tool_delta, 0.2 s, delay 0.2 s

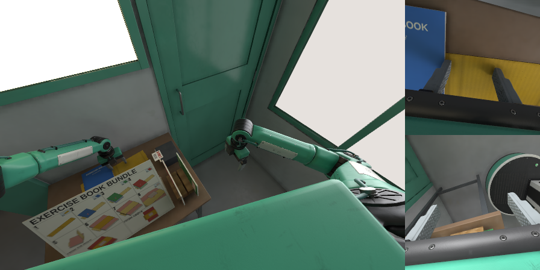R 152 608 349, 0 100 0, 41 -1 -91, 110. L -507 769 398, -1 100 -2, 81 2 58, 67. Base. Head -15 50. Camera 787, 0 77 63, 100 0 0

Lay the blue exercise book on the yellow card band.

R500500500 L500501491500500500500 B500500500
